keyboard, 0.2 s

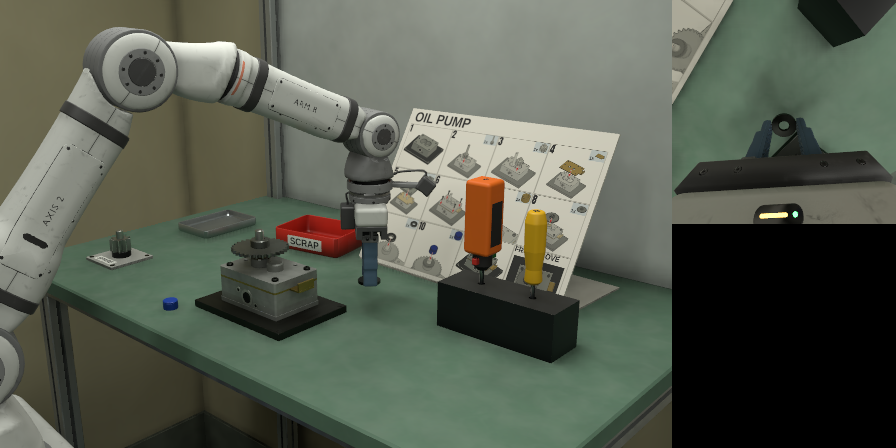R 45 435 1182, -1 100 0, 2 0 -100, 34. Camera 491, -1 29 96, 100 2 0

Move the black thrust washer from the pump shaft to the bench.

> d7 f26 x34
